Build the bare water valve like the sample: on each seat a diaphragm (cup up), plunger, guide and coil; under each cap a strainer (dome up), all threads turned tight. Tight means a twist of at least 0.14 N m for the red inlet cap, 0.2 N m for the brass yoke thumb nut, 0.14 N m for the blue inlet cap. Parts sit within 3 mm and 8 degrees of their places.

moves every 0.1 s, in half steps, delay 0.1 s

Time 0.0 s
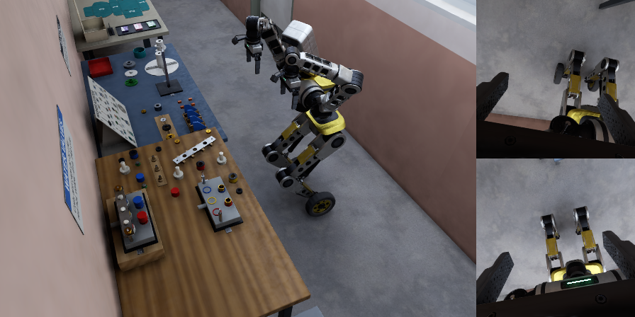C545 R512736644500600500470500595110e533716704 L549744584500600500470500595110e615719579

hold
R500498500 L500498500
R500490500e500490500 L500490500e500490500
R500480500e500480500 L500480500e500480500
R500472500e500470502 L500472500e500470500
R500464500e500464500 L500464500e500464500
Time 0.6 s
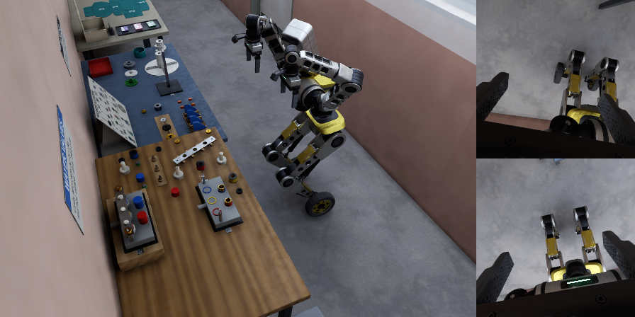C545 R512733644500600500470500595110e533712704 L549740584500600500470500595110e614715580

R500456500e501460496 L500456500e500460500
R500450500e513456492 L500450500e498458502
R500452500e515456492 L500452500e498458502
R500458500e506458497 L500458500e500460502
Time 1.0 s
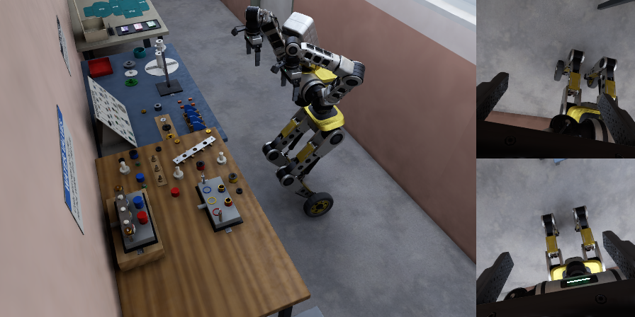C545 R512722644500600500470500595110e535702703 L549730584500600500470500595110e614706580

R500462500e502460500 L500462500e500460500
R500464500e494462503 L500464500e502462498
R500462500e496462501 L500462500e500460500
R500462500e498462502 L500462500e500460500
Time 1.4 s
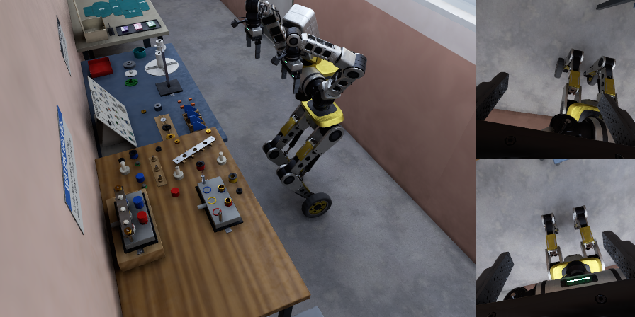C545 R512712644500600500470500595110e534694703 L549720584500600500470500595110e614697580

R500460500e504460499 L500460500e500460500
R500460500e500460500 L500462500e500460500
R500460500e500460500 L500460500e500460500
R500462500e500460500 L500460500e500460500
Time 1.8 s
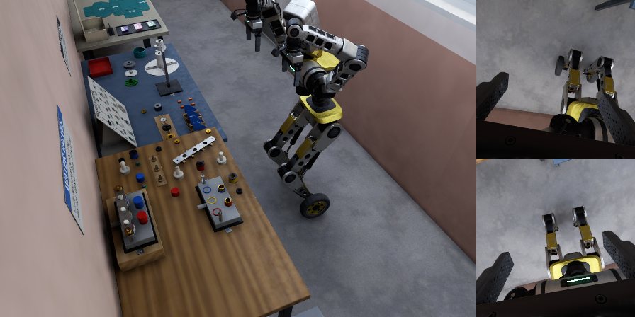C545 R513705644500600500470500595110e534685703 L549713584500600500470500595110e614688580

R500460498e502460498 L500460500e500460500
R500462500e496460501 L500462500e500460498
R500460500e496460501 L500462500e500460498
R500460500e496460501 L500460500e500460500
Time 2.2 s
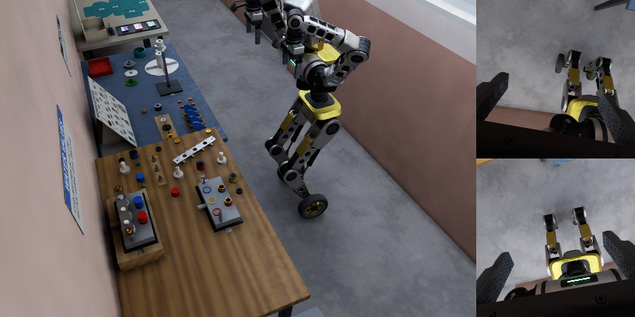C545 R513696644500600500470500595110e534676703 L549704584500600500470500595110e614679580

R500458500e504458499 L500458500e500458500
R500460500e500460500 L500460500e500460500
R500460500e498460502 L500460500e500460500
R500460500e500460500 L500460500e500460500
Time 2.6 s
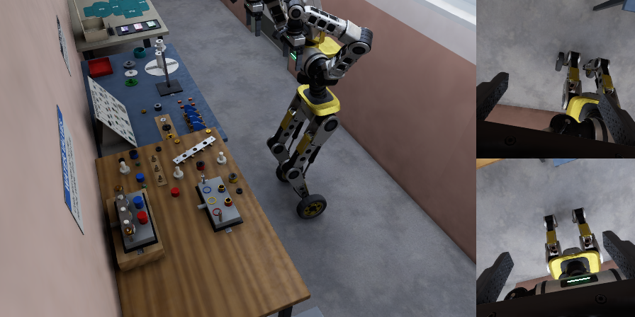C545 R513687644500600500470500595110e534667703 L549694584500600500470500595110e614670580

R500458500e504458499 L500458500e500460500
R500460500e500460500 L500460500e500460500
R500466500e487464504 L500466500e502460498
R500474500e486462510 L500474500e505464497
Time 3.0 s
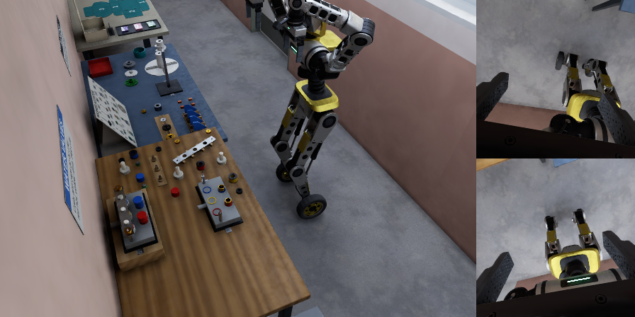C545 R513677644500600500470500595110e533658703 L549685584500600500470500595110e614661580

R498482500e495472507 L500482500e503476496
R500490500 Le500490498
hold
hold
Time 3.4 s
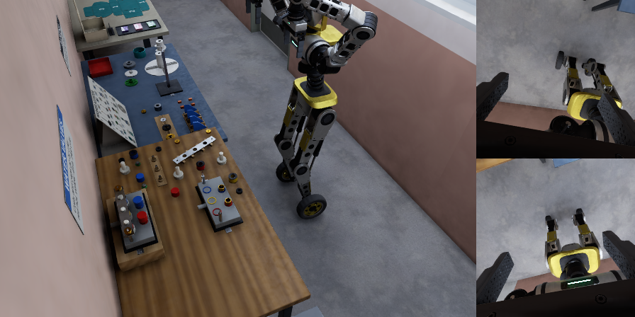C545 R513675644500600500470500595110e533654704 L549683584500600500470500595110e615658579

hold
L500498500
B504500507
R500500500 B511500522
B520501540
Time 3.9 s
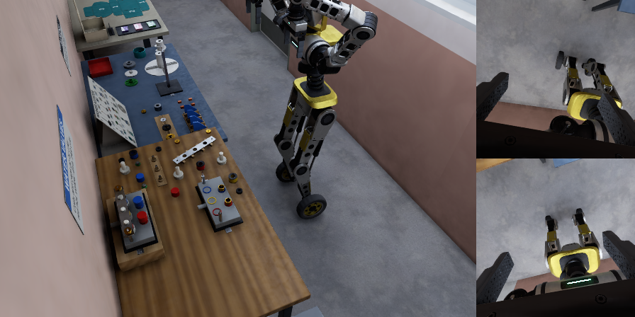C545 R512674642500600500467500595110e530654702 L550682582500600500467500595110e615658579

R497502495 B527501553
B531502561
R500500498 L500500498 B532502562
B529501557
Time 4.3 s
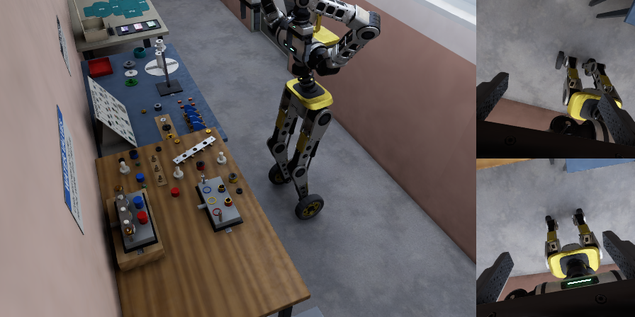C545 R507675625500600500453500588110e514654685 L554682572500600500453500588110e620658580

B523501546
B515501531
B507500514
R501498504 L499498504 B504500507
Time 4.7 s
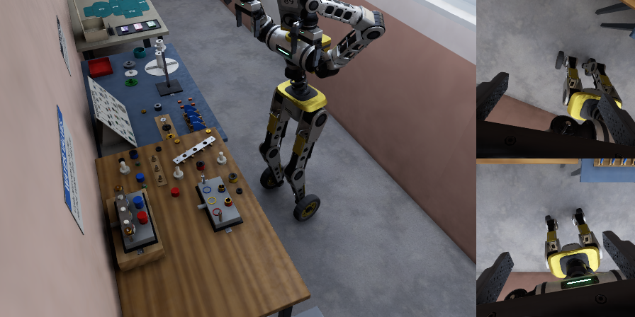C545 R505675611500600500443500582110e506654674 L559682564500600500442500582110e623658581

B508500513
L498500500 B516500525
L501502494 B524501536
B531502546
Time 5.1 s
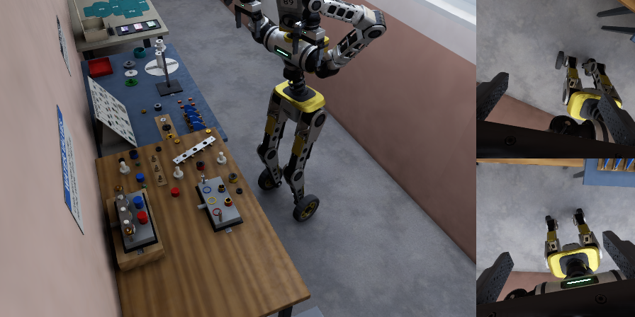C545 R505674605500600500438500579110e501654666 L561682562500600500438500578110e623658581

B537502555
R500500498 B541502562
B545502568
B548503573
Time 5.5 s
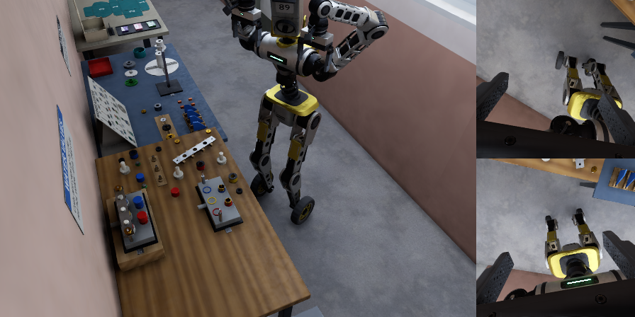C545 R503674583500600500425500566110e488654641 L566682550500600500425500566110e625658580

B550504576
R502500498 B550504576
B549503576
R502500500 B548503574
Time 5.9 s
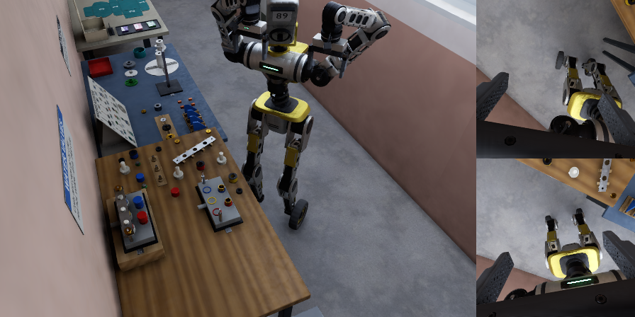C545 R508674554500600500412500547110e480654607 L577682537500600500412500547110e626658580

B546503570
B542503564
B538502558
B533502550
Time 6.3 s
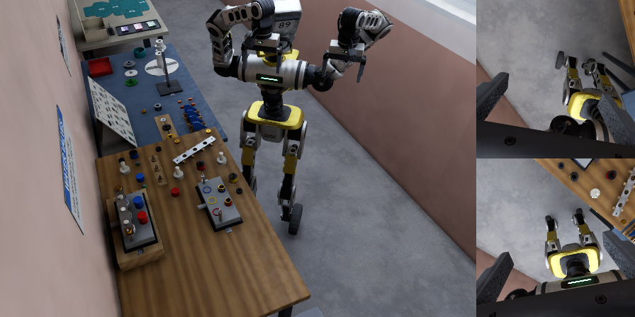C545 R518675529500600500404500527110e479654576 L588682527500600500404500527110e628658580

B527501541
B520501530
B512500519
R497498504 B505500509
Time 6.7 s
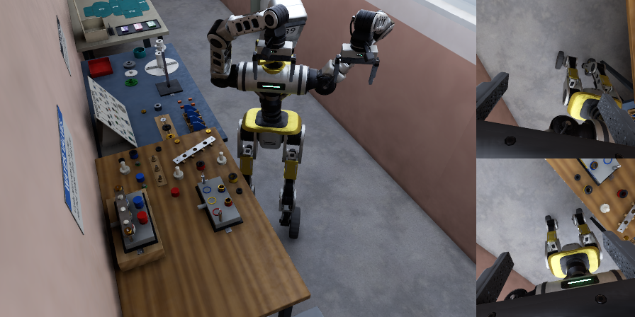C545 R525675517500600500401500516110e481654562 L596682523500600500401500516110e629658580

L498498502
hold
hold
hold
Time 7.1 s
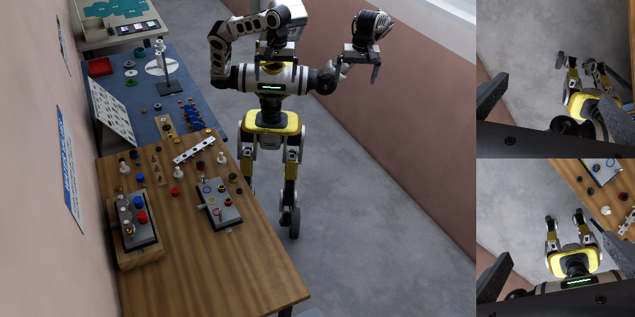C545 R526674517500600500401500515110e481654561 L596682523500600500401500515110e629658580

R492524499500500500460
R484550496500502500460
R475574492500504500460
R471592492500506500470e439502502
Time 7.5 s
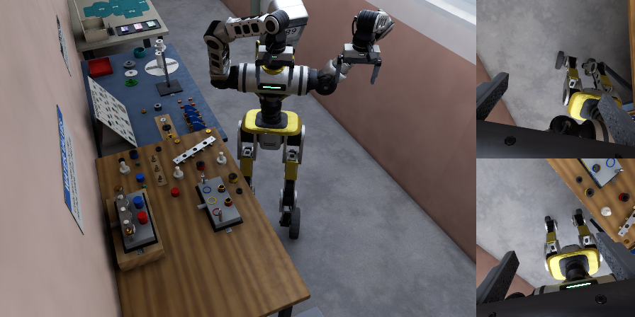C545 R523682516500600500401500516070e472654561 L596682523500600500401500515110e629658580

R471600492500508500500e445506502
R471602494500510500500e452510497
R471602494500510500500e457514492
R471602492500510500500e463514491
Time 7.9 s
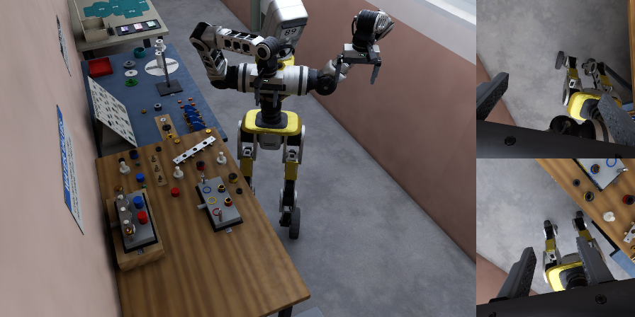C545 R517704515500600500403500523050e461656561 L596682523500600500401500515110e629658580

R473602492500510500500e469516488
R473600494500510500500e474518484
R473600494500512500500e478518483
R471600492500512500500e485520480
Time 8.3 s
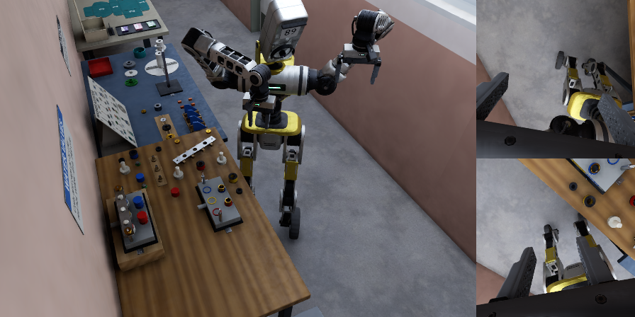C545 R511727513500600500405500530050e455660557 L596682523500600500401500515110e629657580

R471602492500510500500e489522476
R473602492500510500500e491524475
R473600494500512500500e487534466
R473600494500512500500e472554456
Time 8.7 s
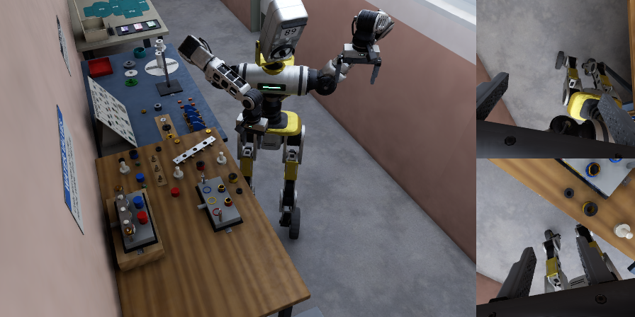C545 R504750512500600500408500538050e452666551 L596682523500600500401500515110e629658580

R473602492500510500500e462570452
R473602492500510500500e460580454
R473600492498510500500e461586460
R475600492498510500500e460594466
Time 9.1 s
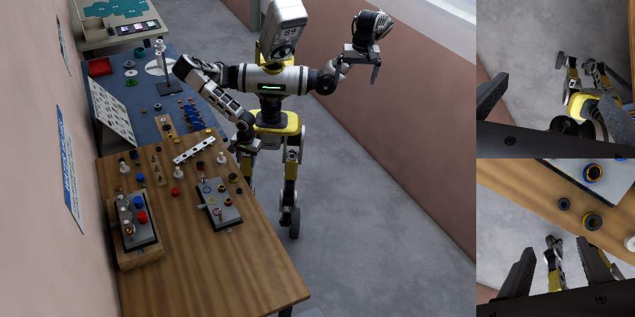C545 R498773510500600501411500546050e444684541 L596682523500600500401500515110e629658580

R475602494500510500500e470592472
R475600492500508500500e479584479
R481582493498506500500e482574487
R488560496e485562494
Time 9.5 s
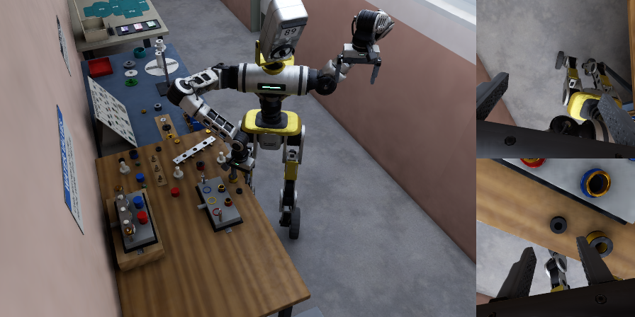C545 R493796509500600501415500552050e438703536 L596682523500600500401500515110e629658580

R494532499e490538499
Re494514501
hold
hold
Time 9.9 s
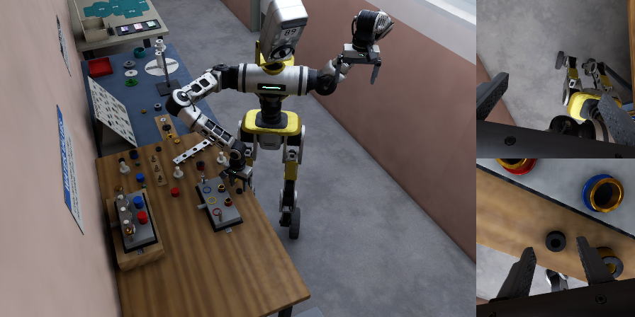C545 R492801508500600500415500553050e437708536 L596682523500600500401500515110e629657580

R500514500
R502526502
R502530502
R500526500
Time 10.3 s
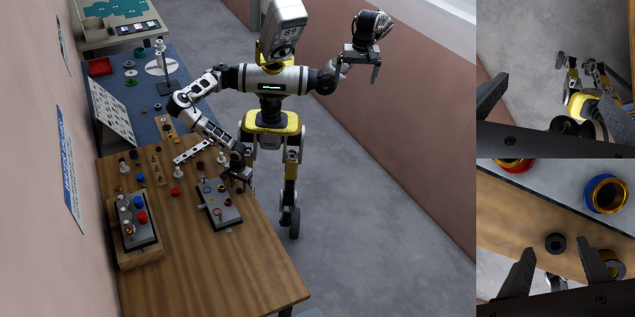C545 R492805509500600500415500553050e438711535 L596682523500600500401500515110e629658580

R500516500
hold
hold
R500500500500500500473
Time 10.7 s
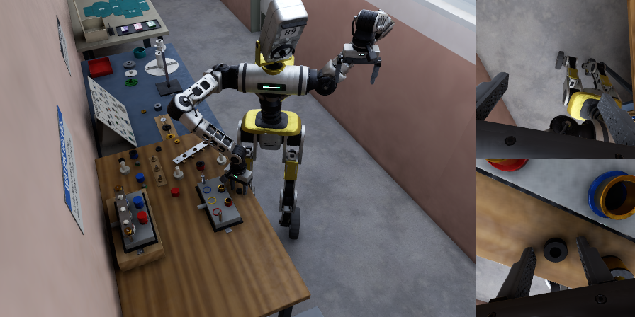C545 R492808509500600500415500553050e438712534 L596682523500600500401500515110e629658580

hold
hold
hold
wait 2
R499476496500504502500
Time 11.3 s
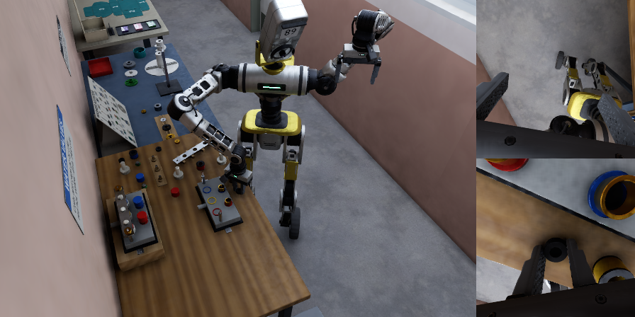C545 R492808509500600500415500553027e438712534 L596682523500600500401500515110e629658580

R493450489500508502500
R482436473500518500500
R470434455502528500500
R462442442502534500500
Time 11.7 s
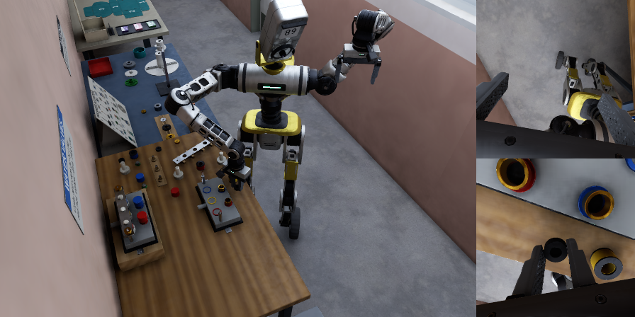C545 R488795503500600500423500564027e435706537 L596682523500600500401500515110e629658580

R458454438500536500500
R455464435498536500500e499486504
R453470433500536500500
R453478431500536500500
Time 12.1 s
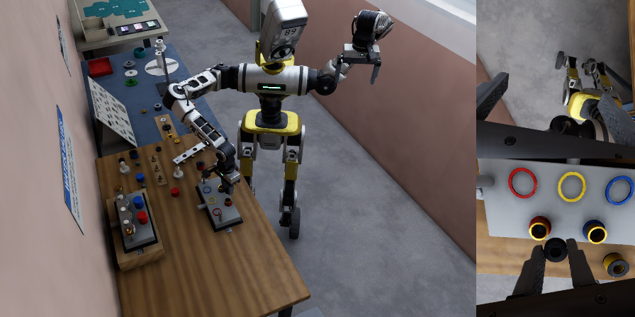C545 R477786486500600501447500585027e434703538 L596682523500600500401500515110e629658580

R455488431500534500500
R462504442498526502500
R471516460498516502500
R485514478
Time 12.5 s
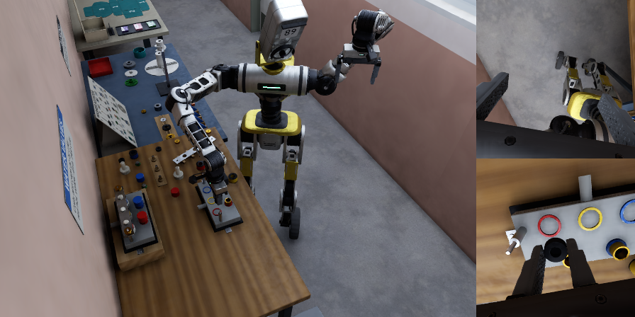C545 R469786476500600500462500592027e437707536 L596682523500600500401500515110e629658580

R497504494500502500500
R500500500
hold
R500502500
R500516500
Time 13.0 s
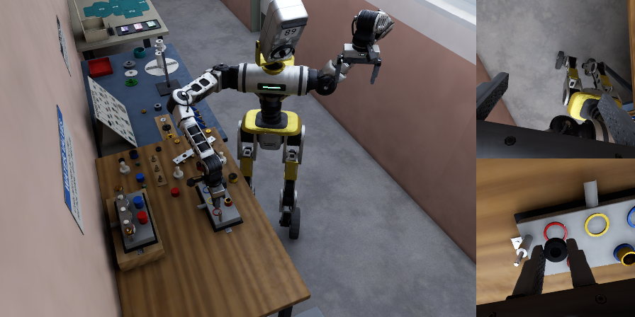C545 R469787475500600500462500593027e438708535 L596682523500600500401500515110e629658580

R502532500
R502542500
R500546500
R500538500
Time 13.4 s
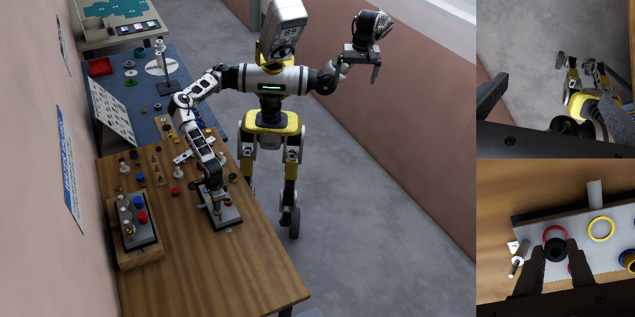C545 R469794475500600500462500593027e439713534 L596682523500600500401500515110e629658580

R500524500
R500512500
hold
hold
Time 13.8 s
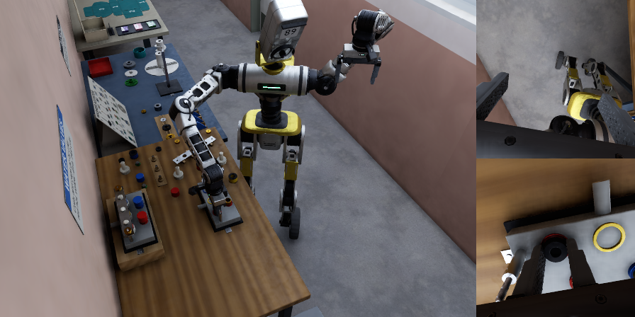C545 R469799475500600500462500593027e439715534 L596682523500600500401500515110e629658580

R500500500500500500510
R500500500500500500509
hold
hold
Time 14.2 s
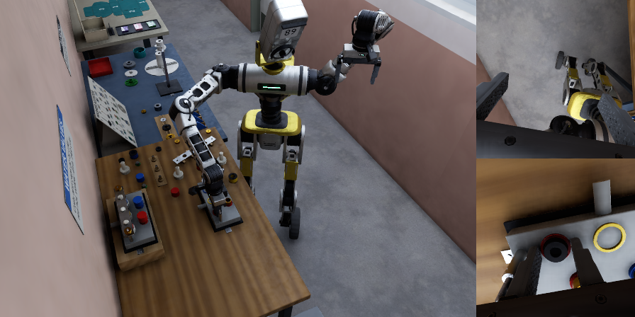C545 R469799475500600500462500593036e439714534 L596682523500600500401500515110e629658580

R500498502
R495482507
R485466518
R468466544500502500500e455464534
R450476570500504500514e436464552
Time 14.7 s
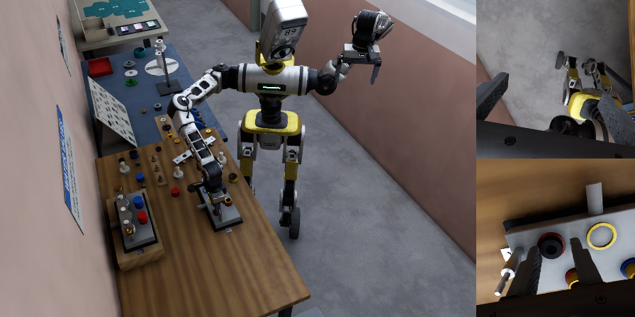C545 R467794478500600500462500593036e433709538 L596682523500600500401500515110e629658580

R442486581500504500500e424482568
R440490582500506500500e425500574
R440492581502508500500e433504577
R440492581502508498500e436514586
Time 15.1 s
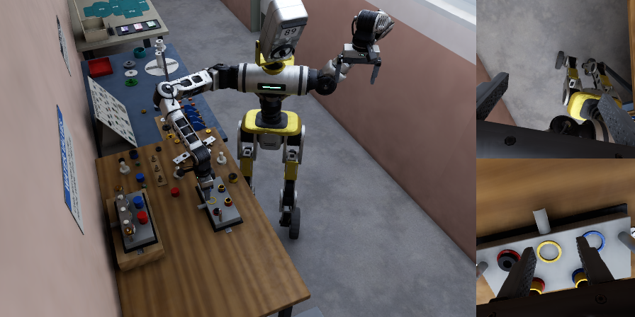C545 R454791496500600499466500594050e417707555 L596682523500600500401500515110e629658580

R440496582502508500500e441518593
R440498582500508500500e450516596
R442498581500508500500e458522601
R442498581502508500500e465532604
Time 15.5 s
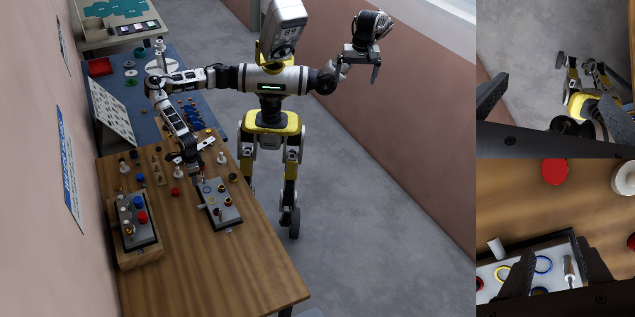C545 R441790515500600499472501596050e405712577 L596682523500600500401500515110e629658580

R440500581502508500500e475532608
R440502582502508500500e485528609
R440504582500508500500
R440504581500508500500
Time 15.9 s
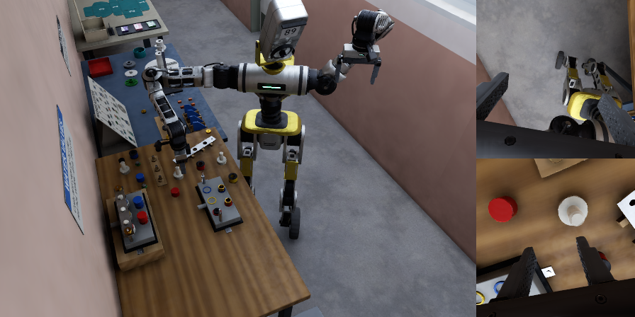C545 R428790533500600500478500598050e402719602 L596682523500600500401500515110e629657580

R440504581502508500500
R440506581502508500500e524538602
R440508582502508502500e533540597
R442510583500508502500
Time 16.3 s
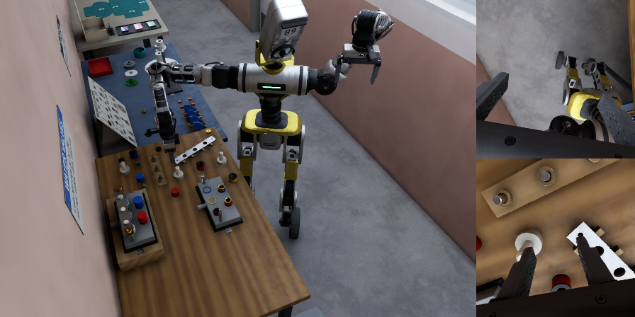C545 R413791553500600500485500599050e407727625 L596682523500600500401500515110e629658580

R442514581500508500500
R440516581502508500500
R443520579502508500500e540512560
R445526573500506500500e537512550
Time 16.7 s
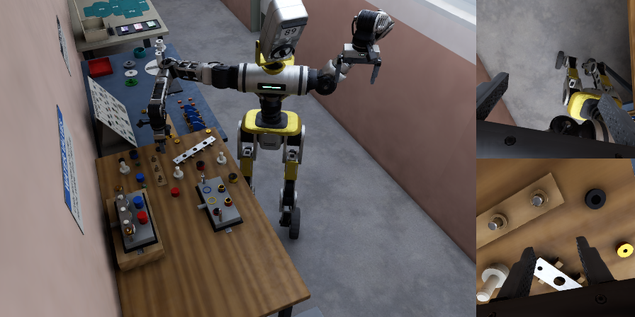C545 R401794569500600500490500600050e417731641 L596682523500600500401500515110e629658580

R460532555500504500500e526508532
R475534535
R488522516
hold
